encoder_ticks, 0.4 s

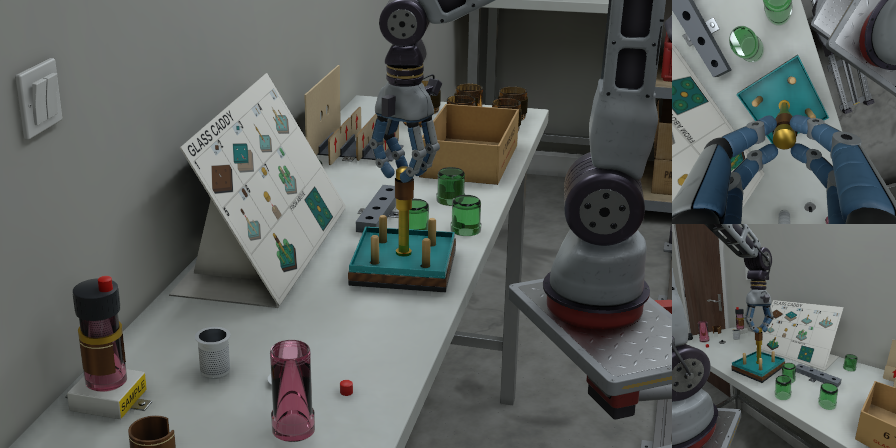R joints 29 -9 127 0 62 -151, 600 -156 1006, 1 0 -100, -52 85 0, 14, tips 19 -15 147, 18 15 147, -18 15 147, -18 -15 147. Torso joints 291. Base. Camera 1241 1463 1672, -28 -87 -40, -95 31 -2
2377,1945,3490,2052,2754,334,14,19,-15,147,18,15,147,-18,15,147,-18,-15,147,291,0,0,2048

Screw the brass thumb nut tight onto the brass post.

2377,1947,3489,2053,2756,125,14,19,-15,147,18,15,146,-18,15,146,-18,-15,147,291,0,0,2048
